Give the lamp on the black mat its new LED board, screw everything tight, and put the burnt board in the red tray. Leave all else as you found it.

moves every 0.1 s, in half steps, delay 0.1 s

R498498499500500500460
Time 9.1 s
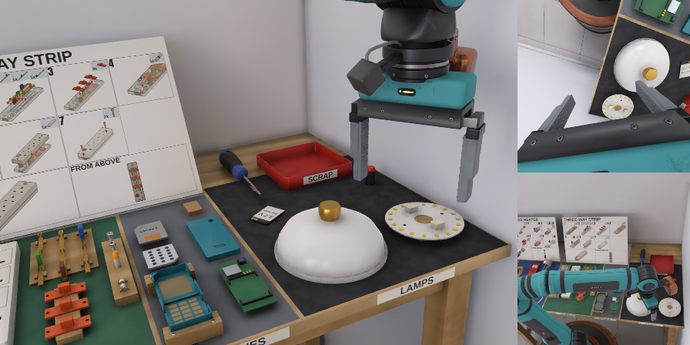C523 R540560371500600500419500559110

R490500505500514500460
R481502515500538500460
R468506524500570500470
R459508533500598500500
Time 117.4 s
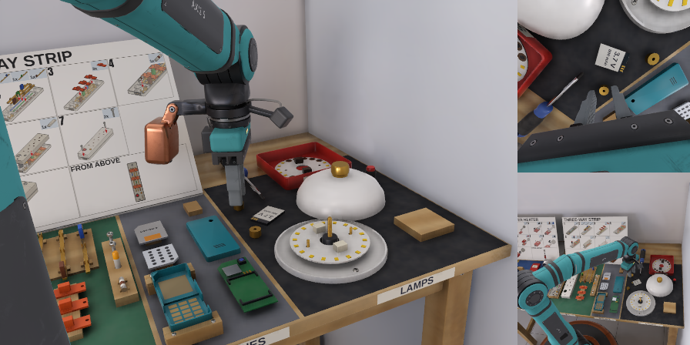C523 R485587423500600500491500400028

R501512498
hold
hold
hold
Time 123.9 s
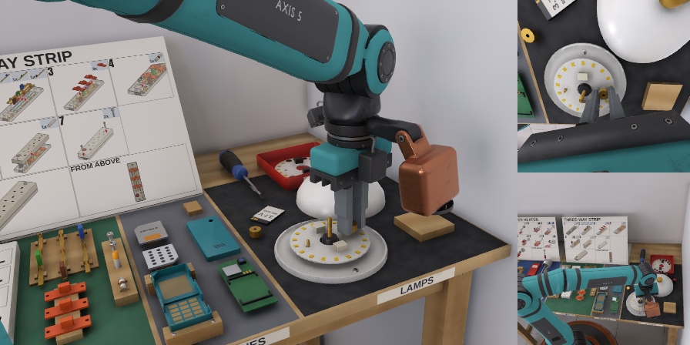C523 R527585392500600500584500554016

R498500499499656502500
R498500499499648502500
R498500499500608500500
R498500499500564500500
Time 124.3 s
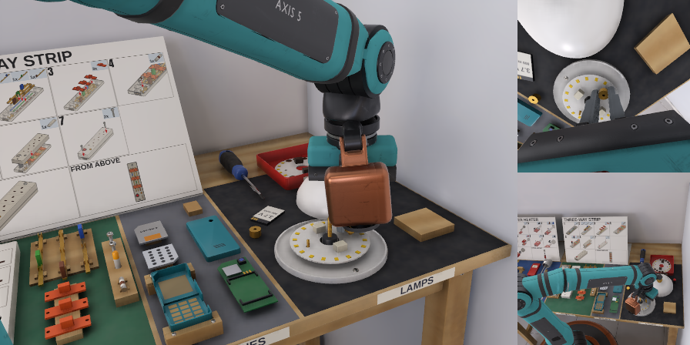C523 R527585392500600500597500476016

hold
hold
hold
hold
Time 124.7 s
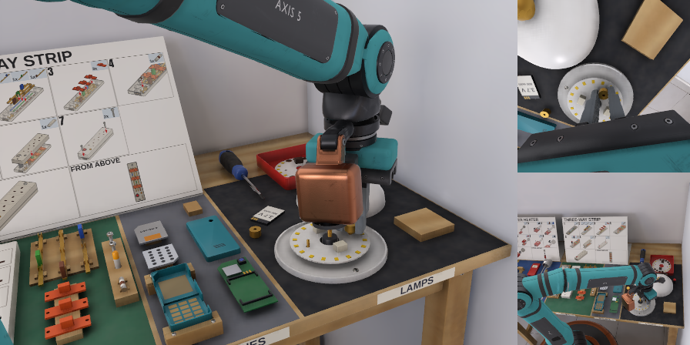C523 R527585392500600500591500458016

R499500498500496500510
R499498498500488500508
R499498498500448500500
R498496499500406500500
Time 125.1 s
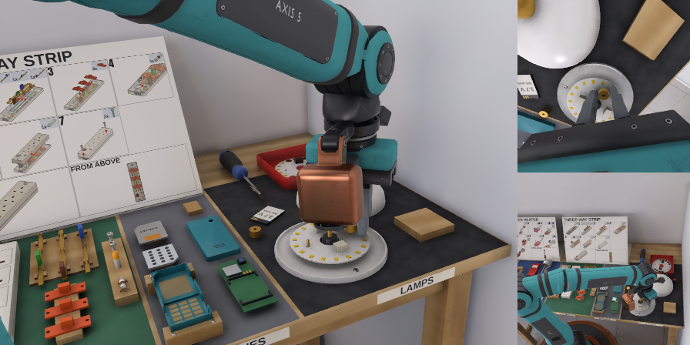C523 R527585392500600500592500461024

R498498499500370500500
R498498499500354500500
R501498498500348500500
R501496498500346500500
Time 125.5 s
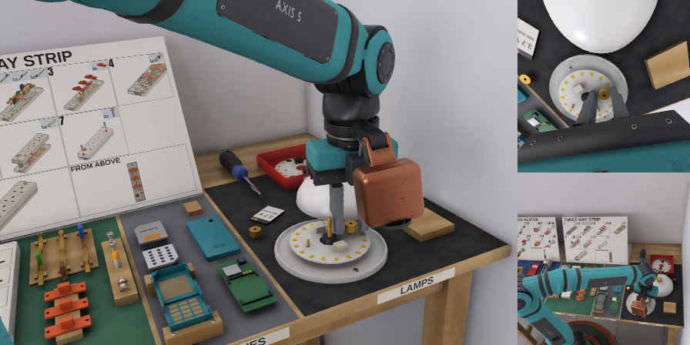C523 R527585392500600500594500535024

R501496498500346500500
R498496499500346500500
R498498499500346500500
R498498499500346500500
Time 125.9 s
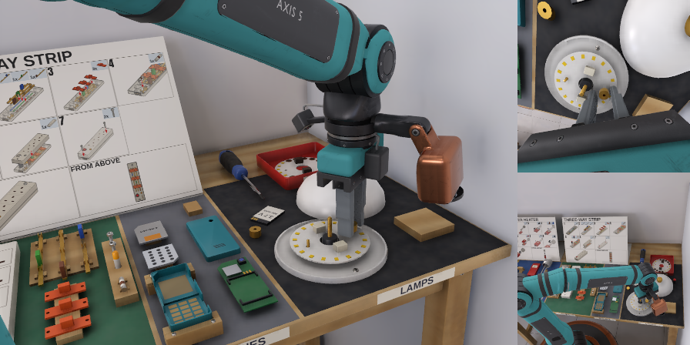C523 R527585392500600499547501588024

R498498499502346501500
R499498498502346501500
R499498498502346501500
R501498498500346500500
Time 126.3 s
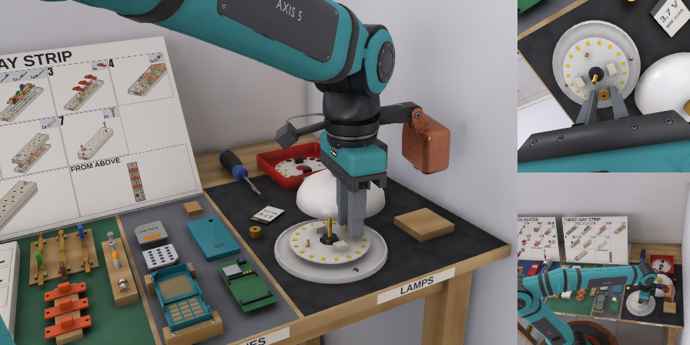C523 R527585393500600499466500594024

R500496500500346500500
R500496500500346500500
R498496499502346501500
R499498498502346501500
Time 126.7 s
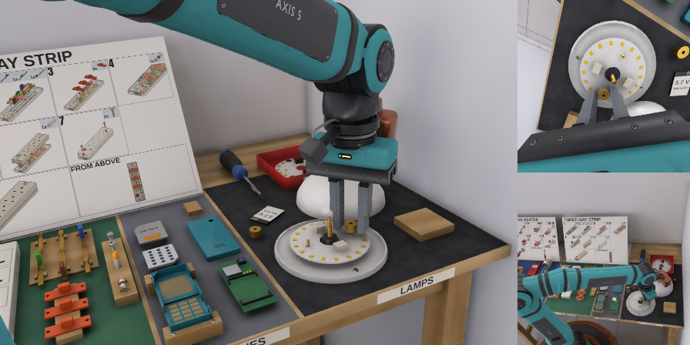C523 R527585393500600499408501538024

R499498498502346501500
R501498498500346500500
R500498500500346500500
R500498500500346500500
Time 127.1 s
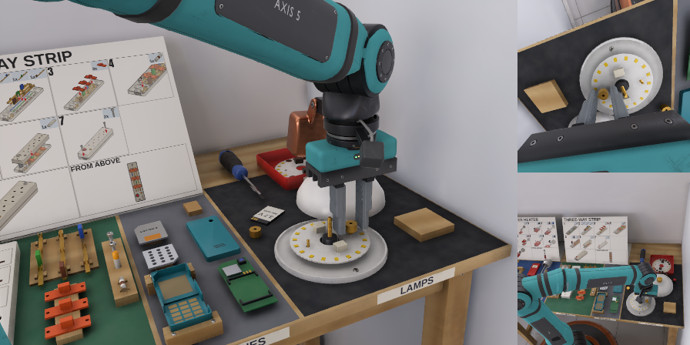C523 R527585392500600500410500457024

R498498499500346500500
R499498498500346500500
R499498498500344500500
R499498498498344499500
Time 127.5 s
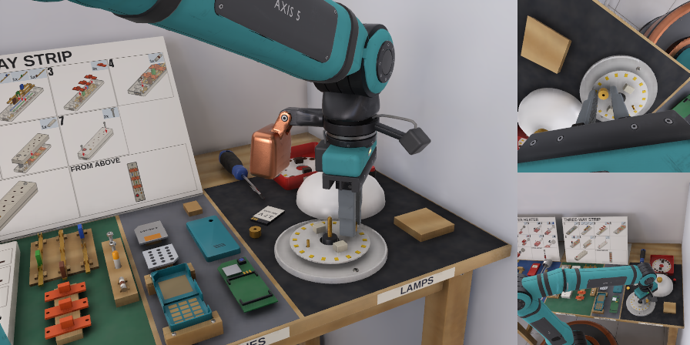C523 R527585393500600501471501404024

R500498500498346499500
R500496500498354499500
R500496500500392500500
hold
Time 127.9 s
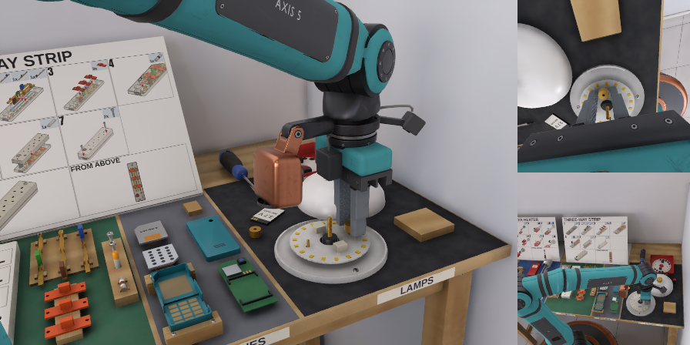C523 R527585393500600500549500413024

R498498499500474500500
R498498499500492500476
hold
hold
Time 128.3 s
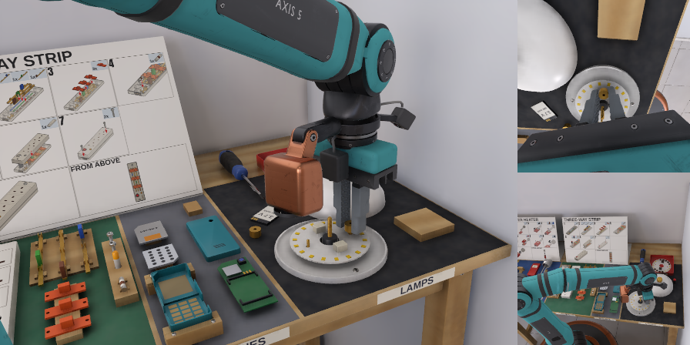C523 R527585393500600500565500424017

hold
R499498498500508500500
R499498498500546500500
R499498498500592500500
R499498498500628500500
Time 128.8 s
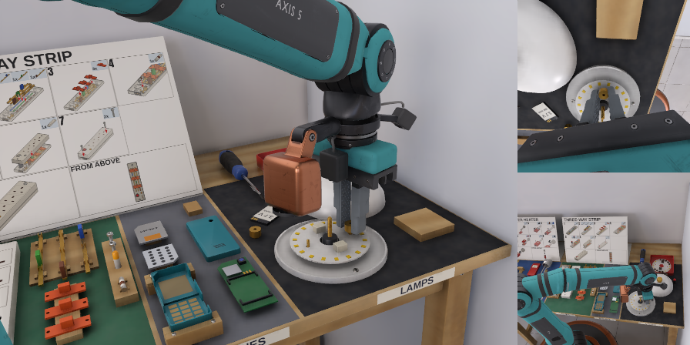C523 R527585393500600500560500420016

R498498499500646500500
R499498498500650500500
R499498498500654500500
R499498498500654500500
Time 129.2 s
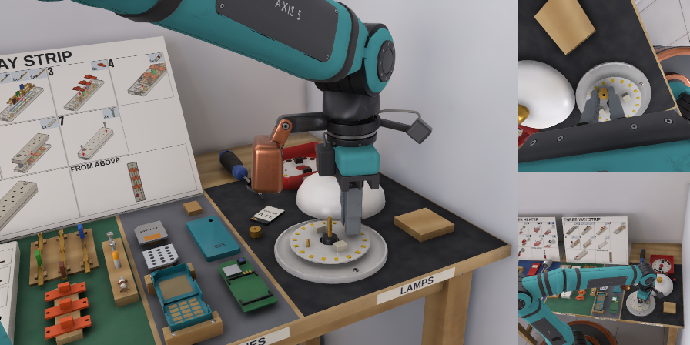C523 R527585393500600500493500400016

R499498498500654500500
R499498498500654500500
R499498498500654500500
R499498498500656500500
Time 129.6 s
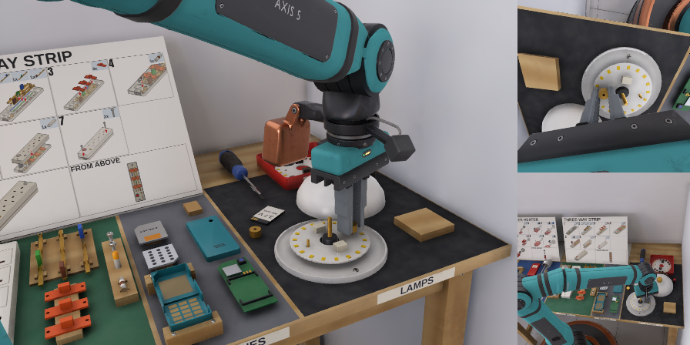C523 R527585393500600500421500438016

R499498498500656500500
R499498498500656500500
R499498498500654500500
R499498498500654500500
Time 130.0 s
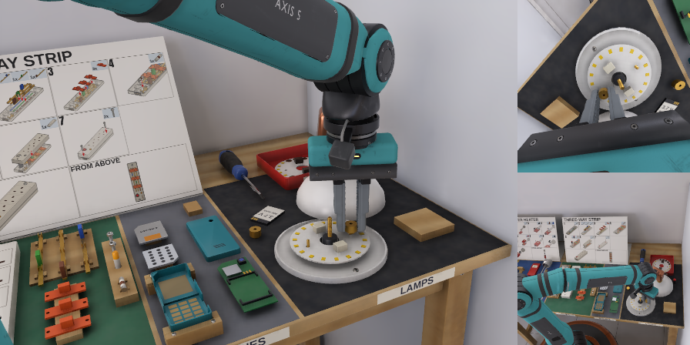C523 R527585393500600500401500517016

R499498498500654500500
R499498498500654500500
R499500498500656500500
R499500498500656500500
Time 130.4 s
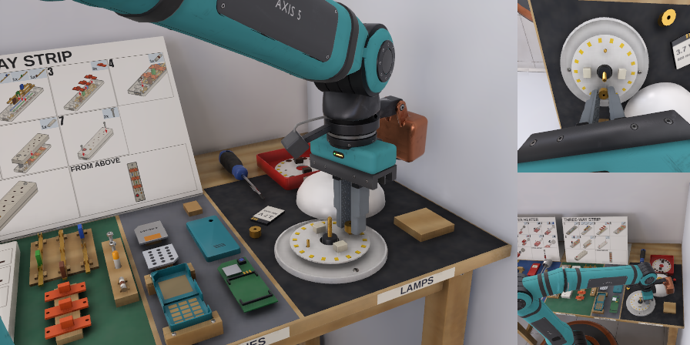C523 R527585393500600500446500584016

R499500498500656500500
R499500498500654500500
R499500498500654500500
R499500498500654500500
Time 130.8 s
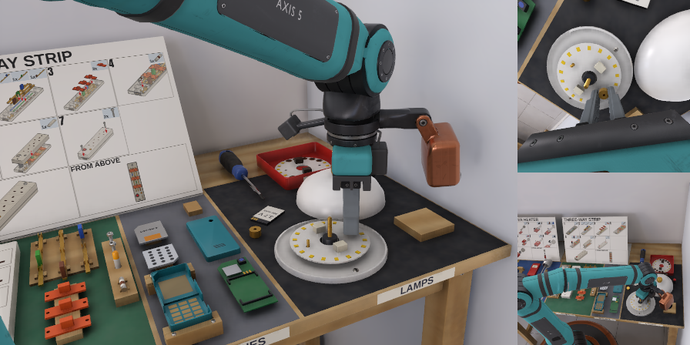C523 R527585393500600500537500593016

R498500499500654500500
R498500499500656500500
R498500499500656500500
R498500499500656500500
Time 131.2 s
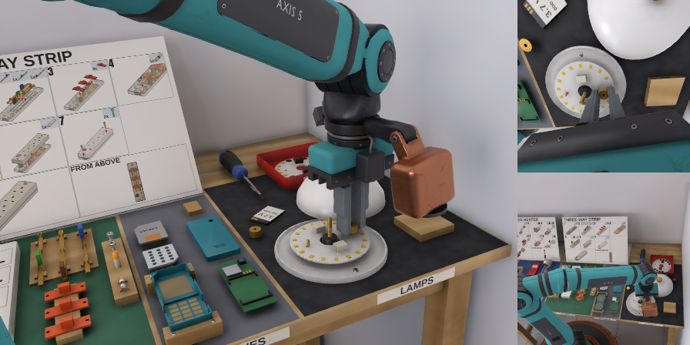C523 R527585393500600500589500545016

R498500499500646500500
R499500498500608500500
hold
hold
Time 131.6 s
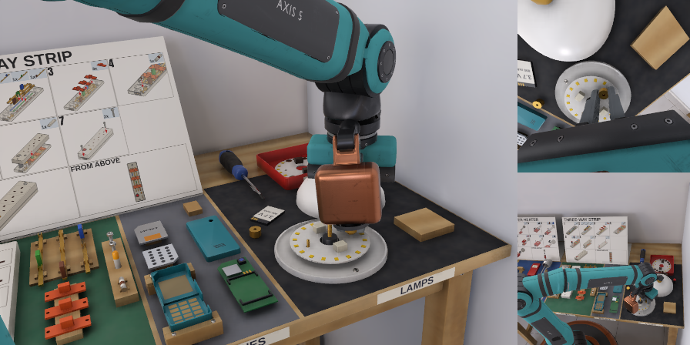C523 R527585393500600500595500469016

R499498498500510500500
hold
hold
hold
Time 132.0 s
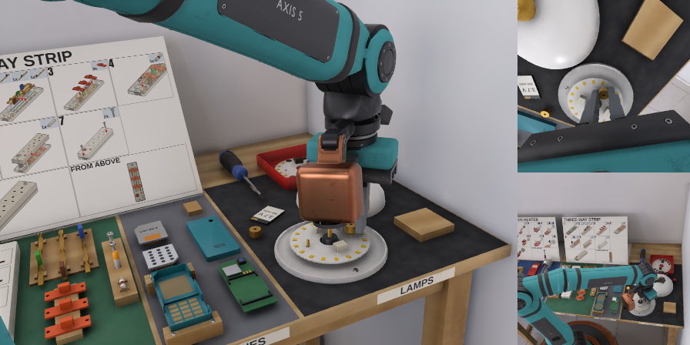C523 R527585393500600500591500458016

R498498499500496500510
R498498499500486500508
R498498499500448500500
R500498500500406500500
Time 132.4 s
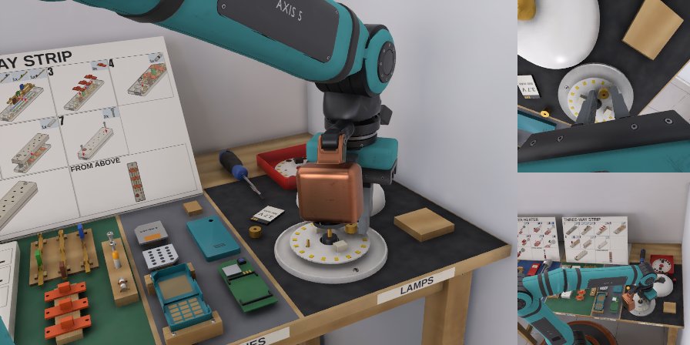C523 R527585393500600500591500459024

R499498498500372500500
R499498498500354500500
R499498498500348500500
R498498499502346501500
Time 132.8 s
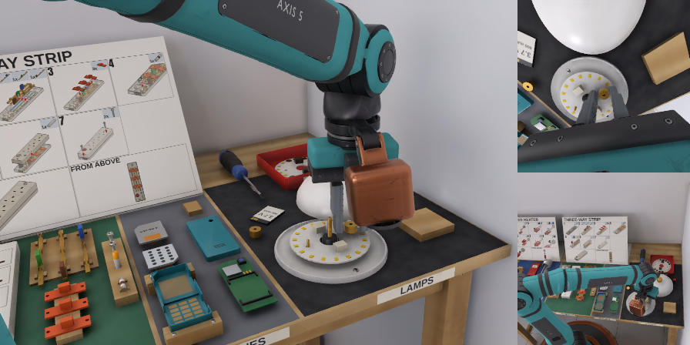C523 R527585393499600499599501515024

R500498500502346501500
R500498500502346499500
R501496498501346498500
R499496498501346498500
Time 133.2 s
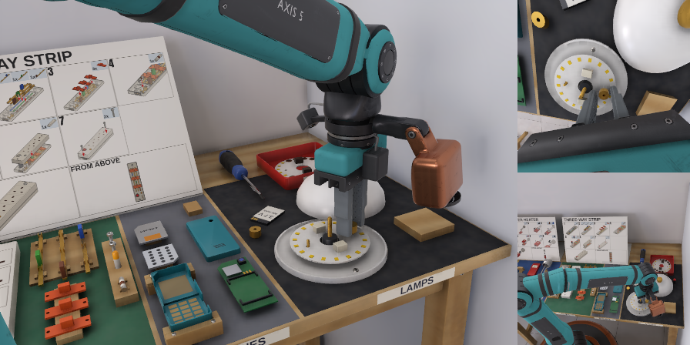C523 R527585393499600500556501583024

R499496498500346500500
R499498498500346500500
R498498499500346500500
R498498499502346501500
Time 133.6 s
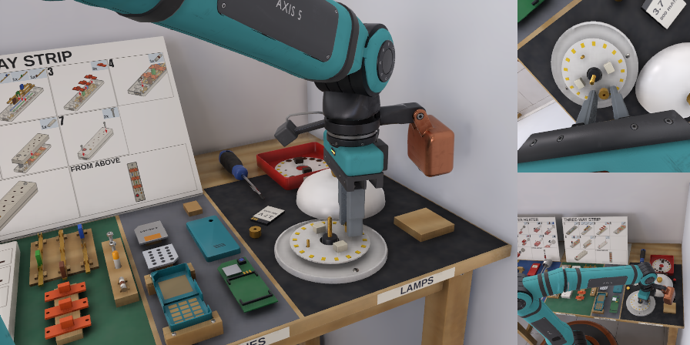C523 R527585393500600499476501597024

R498498499502346501500
R501498498502346501500
R501498498500346500500
R501498498500346500500
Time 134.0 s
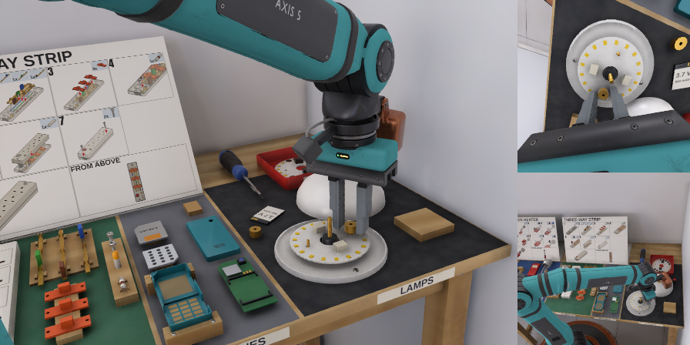C523 R527585393500600500412500548024

R498498499500346500500
R498498499500346500500
R498498499500346500500
R499498498500346500500
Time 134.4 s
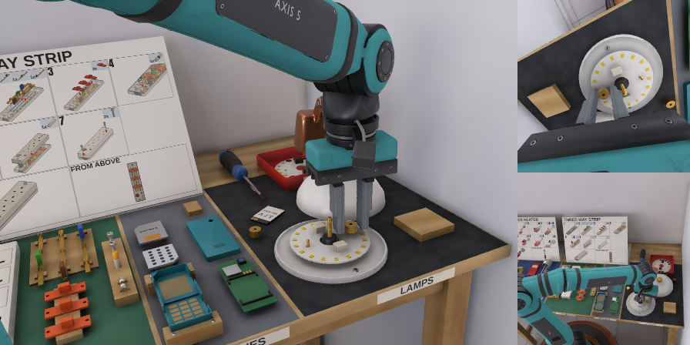C523 R527585393500600500406500467024

R501498498499346502500
R501498498499346502500
R500498500500344500500
R498496499500344500500
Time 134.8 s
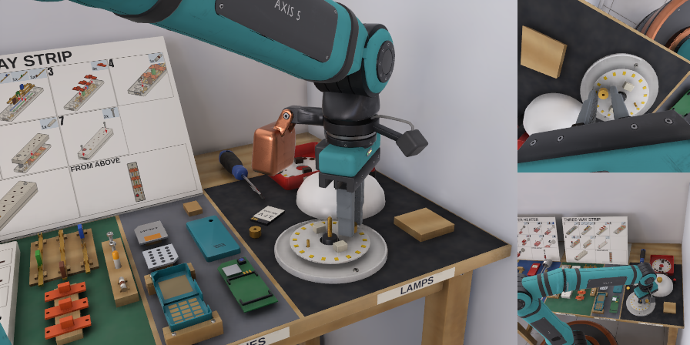C523 R527585393500600500461500408024

R499496498500346500500
R499496498500354500500
R501498498500392500500
hold
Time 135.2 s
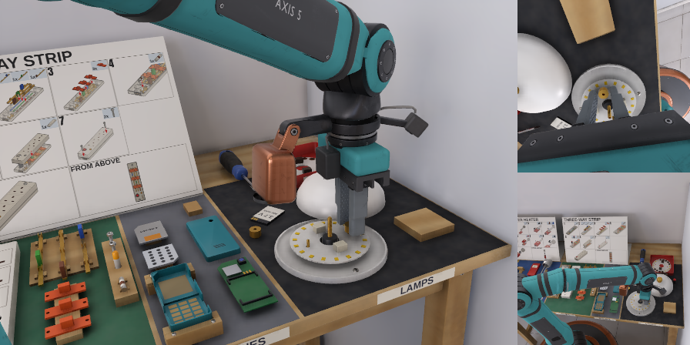C523 R527585393500600500541501409024

hold
R498498499498492499476
hold
hold
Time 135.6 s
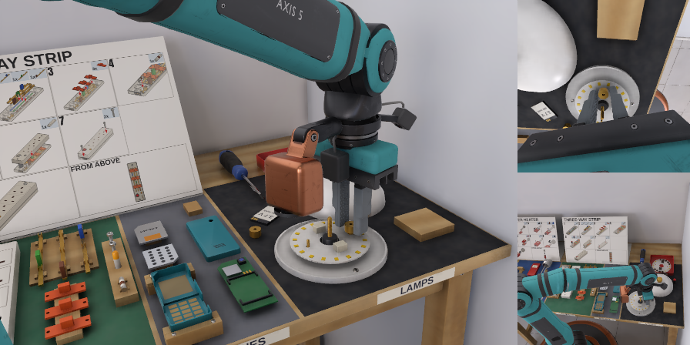C523 R527585393499600500564501424017

hold
R499498498501508498500
R499498498501546498500
R499498498500592500500
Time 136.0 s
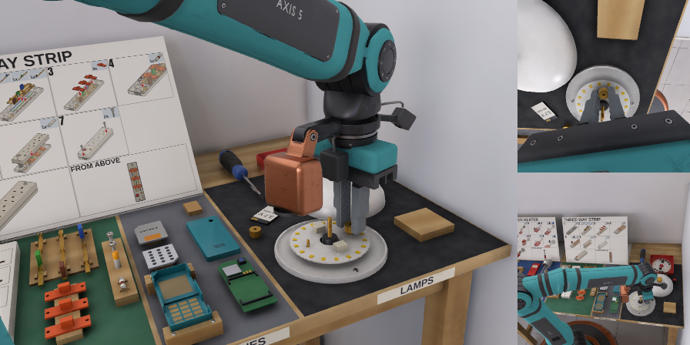C523 R527585393500600500563500422016

R499498498500628500500
R499498498500646500500
R499498498500652500500
R499498498500654500500
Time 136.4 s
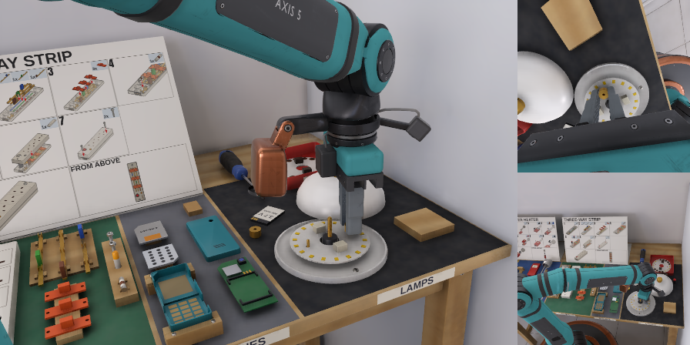C523 R527585393500600500503500400016

R499498498500656500500
R499498498500656500500
R499498498500656500500
R499498498500656500500
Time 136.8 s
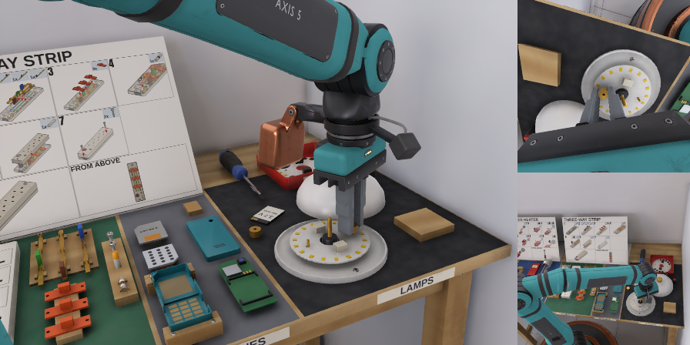C523 R527585393500600500428500430016

R499498498500656500500
R499498498500656500500
R499498498500656500500
R499498498500654500500
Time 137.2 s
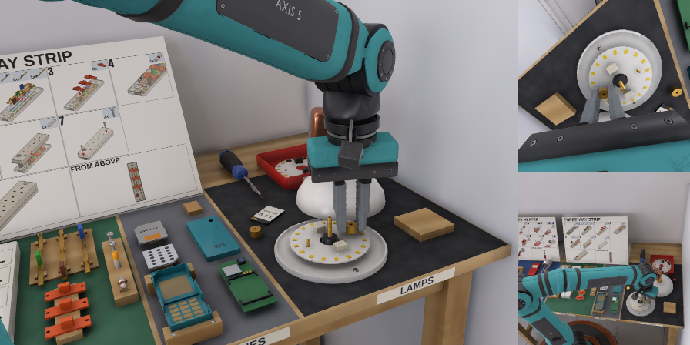C523 R527585393500600500400500507016

R499498498500654500500
R499498498500656500500
R499498498500656500500
R499498498500656500500
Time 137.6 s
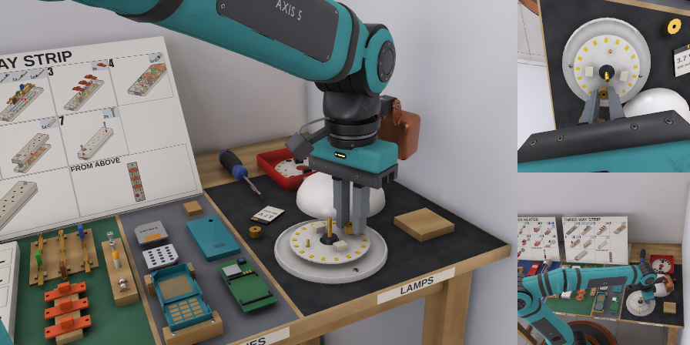C523 R527585393500600500438500578016

R499498498500654500500
R499498498500654500500
R499498498500654500500
R499498498499656502500
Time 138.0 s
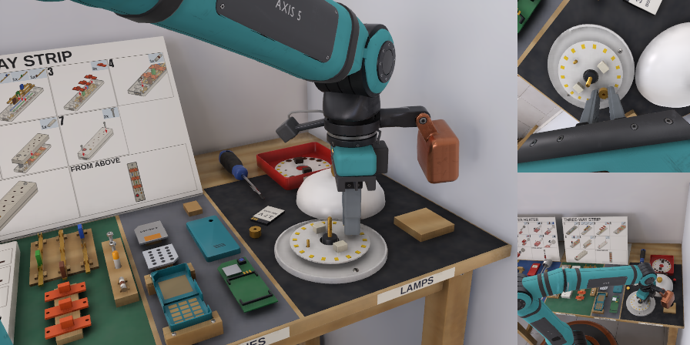C523 R527585393500600500526500596016

R499498498499656502500
R498498499499656502500
R498498499500654500500
R498498499500654500500
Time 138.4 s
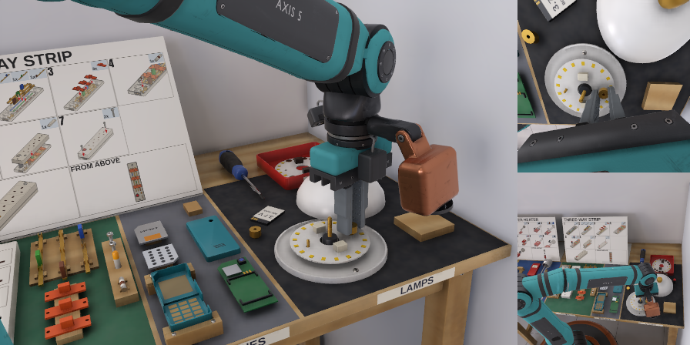C523 R527585393500600500584500554016

R498498499499654502500
R498498499499648502500
R498498499499608502500
R498498499499564502500
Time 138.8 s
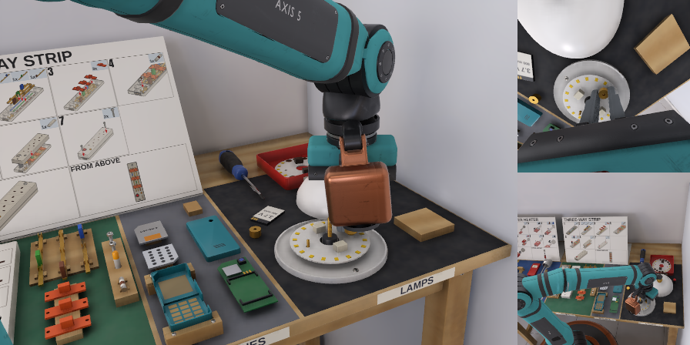C523 R527585393500600500597500476016

hold
hold
hold
hold
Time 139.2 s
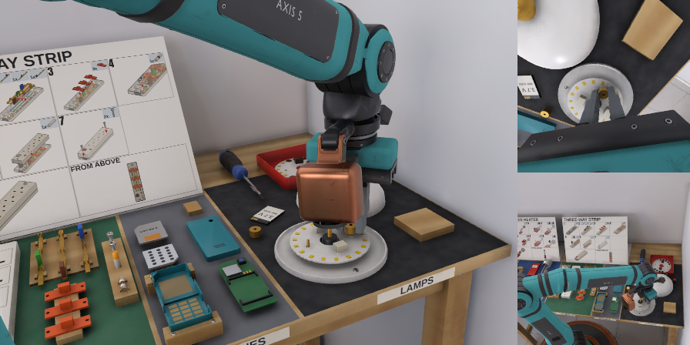C523 R527585393500600500591500458016

R498498499500498500510
R498498499500488500508
R498498499500452500500
R499498498500412500500
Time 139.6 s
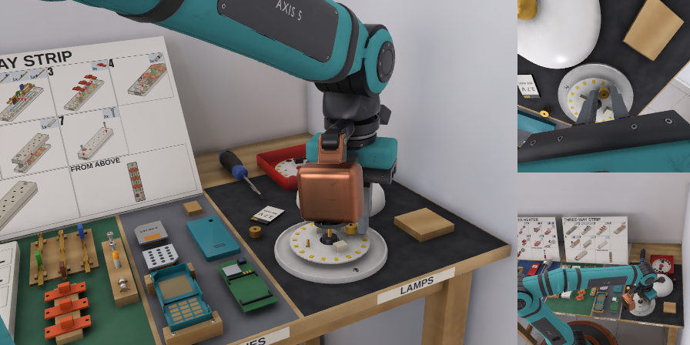C523 R527585393500600500592500461024

R499498498502378501500
R499498498500362500500
R499498498500356500500
R500498500500356500500
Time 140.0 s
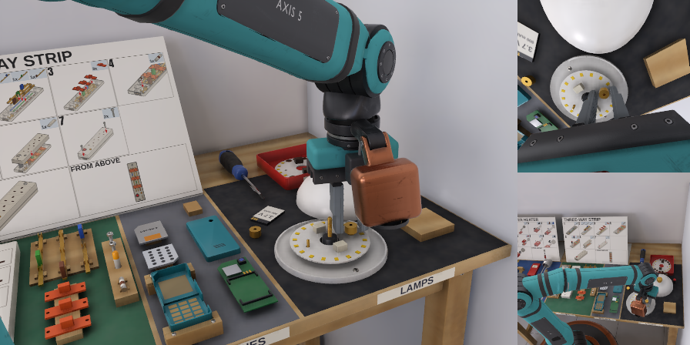C523 R527585393500600500598500522024

R500498500500356500500
R500498500500354500500
R499496498500354500500
R499496498502362501500
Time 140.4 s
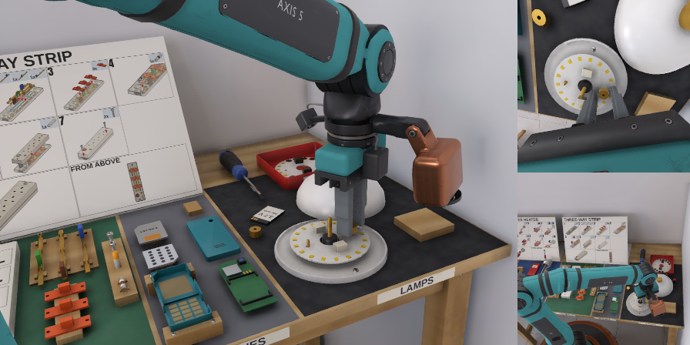C523 R527585393500600499545501589024

R499496498502398501500
hold
hold
R498498499501492498476
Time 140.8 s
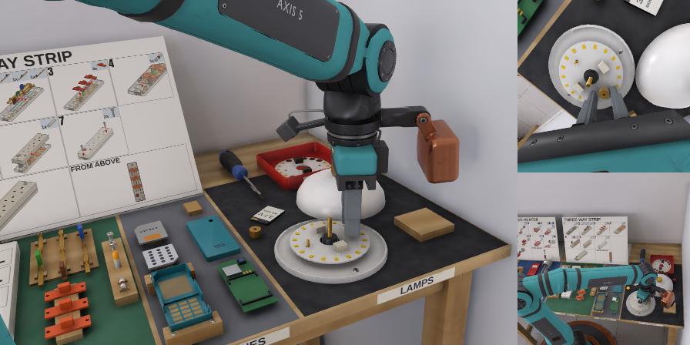C523 R527585393499600500503500600024

hold
hold
hold
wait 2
R499498498500540500500
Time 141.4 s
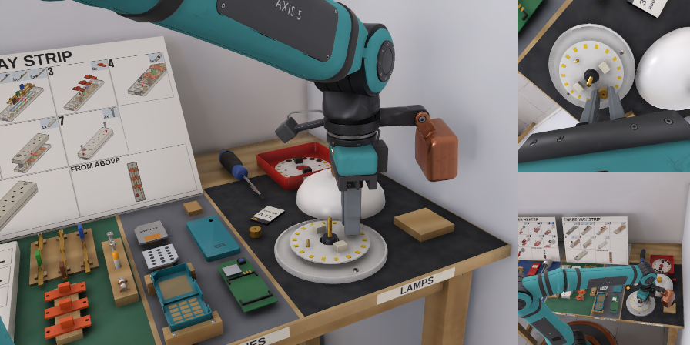C523 R527585393500600500502500600016

R499498498500580500500
R499500498500614500500
R499500498500626500500
R499500498500632500500
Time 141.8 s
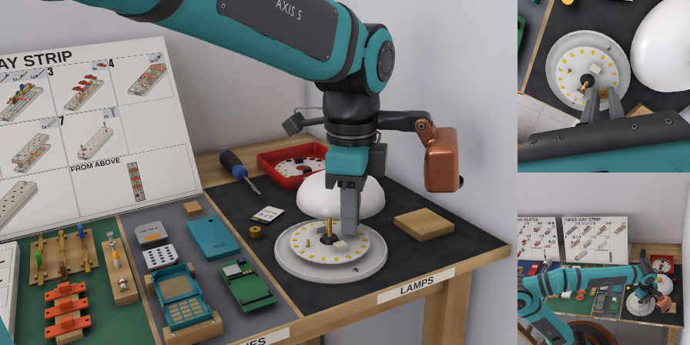C523 R527585393500600500541500591016

R499500498500634500500
R499500498500634500500
R499500498500634500500
R499500498500634500500
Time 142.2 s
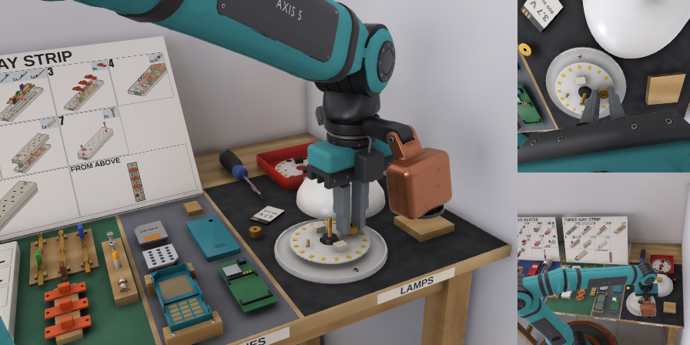C523 R527585393500600500591500542016

R499500498500628500500
R499500498500594500500
R498500499500556500500
hold
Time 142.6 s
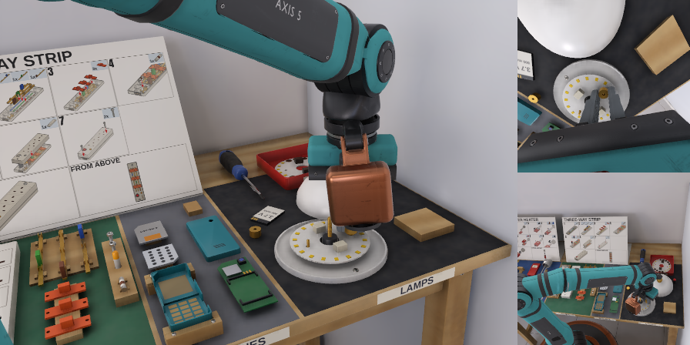C523 R527585393500600500598500482017

hold
hold
hold
R499500498500500500510
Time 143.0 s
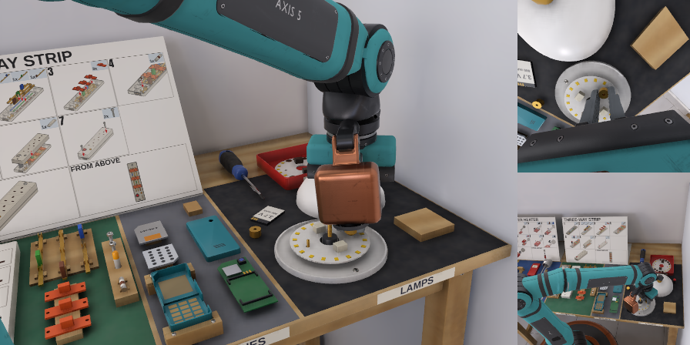C523 R527585393500600500597500476016

R499500498500500500507
hold
hold
hold
